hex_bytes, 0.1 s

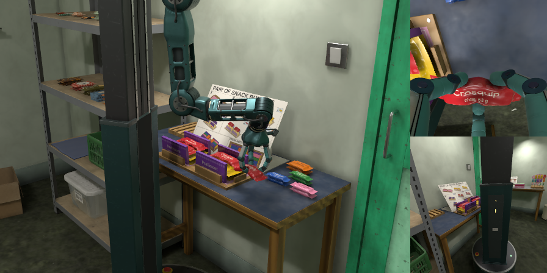R 171 635 1415, -5 100 -4, 7 -3 -100, 36, tips 0 -26 152, 23 13 152, -23 14 152. Base. Camera 730, 0 34 94, 100 -1 0

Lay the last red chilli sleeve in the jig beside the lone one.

7436DD7A07AA7937C9C588008008008008008007F280680A800800800
